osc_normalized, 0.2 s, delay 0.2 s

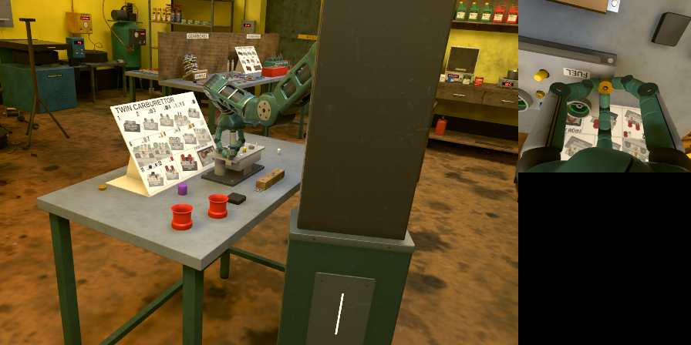R 462 337 108, 0 1 -100, -75 66 0, 17, tips 0 -17 152, 17 10 152, -12 7 150. Base. Camera -865 131 545, 94 7 -35, 10 -99 7

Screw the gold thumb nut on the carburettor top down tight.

[0.003, 0.000, 0.000, -0.002, 0.001, -0.420, 0.58, 0.000, 0.000, 0.000, 0.000, 0.000, 0.000, 0.000, 0.000, 0.000, 0.000, 0.000, 0.000]
